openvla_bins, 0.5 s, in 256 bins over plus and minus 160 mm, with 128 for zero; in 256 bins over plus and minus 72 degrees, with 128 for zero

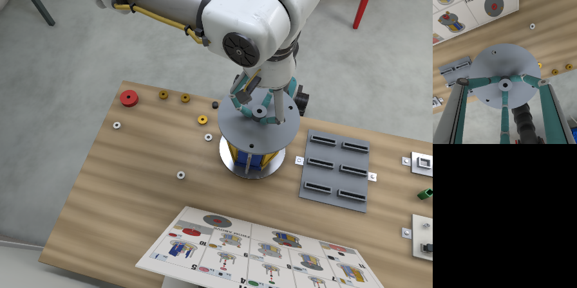R 92 -65 623, 3 40 92, -44 -82 37, 25, tips 0 -18 198, 16 9 199, -17 10 200. Camera 738, -3 -41 -91

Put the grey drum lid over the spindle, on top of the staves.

128 133 137 128 128 128 15 128 128 128 128 128 128 128 128 127
